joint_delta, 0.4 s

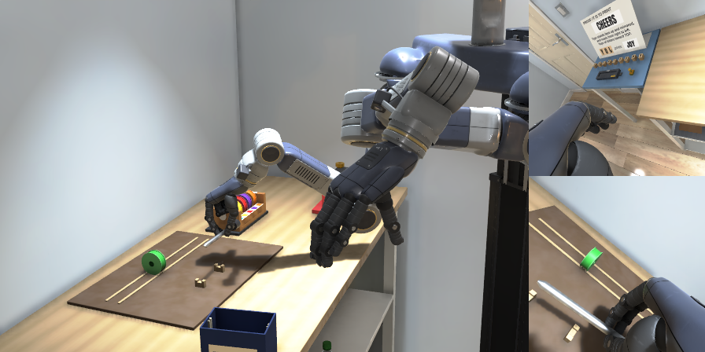R joints 54 24 -41 108 0 -92 31, 473 -374 98, 3 4 -100, 76 -65 0, 5, tips 15 36 124, 23 55 125, 6 55 125, -10 42 56, -22 42 51. L joints -18 100 69 88 -64 -98 -65, 533 361 339, 0 0 -100, -100 0 0, 96, tips 15 12 123, 21 -106 124, 4 -106 125, -13 -107 122, -28 -104 102. Torso joints 576. Base. Camera 963 1092 682, -37 -89 -28, -92 39 -3

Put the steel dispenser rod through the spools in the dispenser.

R504506506505508491492495t503523491i498490496m499490495r500500500l500500500 B500500500
